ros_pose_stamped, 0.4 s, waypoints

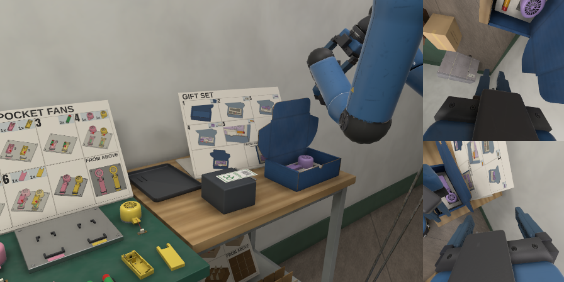R 585 -102 362, 54 34 -77, 83 -4 56, 94. L 485 -69 222, 20 -61 -77, 95 31 0, 20. Base. Camera -338 776 468, 86 -40 -31, -42 -91 2
right_pose: {position: {x: 0.5846, y: -0.1024, z: 0.3616}, orientation: {x: 0.643, y: 0.686, z: 0.329, w: 0.084}}
right_gripper: {position: 0.0940}
left_pose: {position: {x: 0.4853, y: -0.0695, z: 0.2220}, orientation: {x: 0.554, y: 0.760, z: -0.199, w: 0.277}}
left_gripper: {position: 0.0200}
base: {forward: 0.0000, left: 0.0000, turn_left: 0.000}

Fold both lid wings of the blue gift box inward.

right_pose: {position: {x: 0.5858, y: -0.1005, z: 0.3616}, orientation: {x: 0.644, y: 0.685, z: 0.329, w: 0.083}}
left_pose: {position: {x: 0.4859, y: -0.0682, z: 0.2215}, orientation: {x: 0.553, y: 0.760, z: -0.199, w: 0.277}}
base: {forward: 0.0036, left: -0.0636, turn_left: 0.072}
